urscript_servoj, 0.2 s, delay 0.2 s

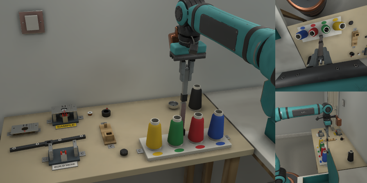R joints 12 -7 97 0 90 6, 574 -112 256, -1 0 -100, 31 95 0, 15. Camera -184 581 734, 74 -48 -47, -54 -84 1
servoj([0.2148, -0.1175, 1.6866, 0.0000, 1.5755, 0.0962])
rq_move(220)

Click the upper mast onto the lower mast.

servoj([0.2133, -0.1192, 1.7187, -0.0005, 1.5443, 0.0978])
rq_move(255)
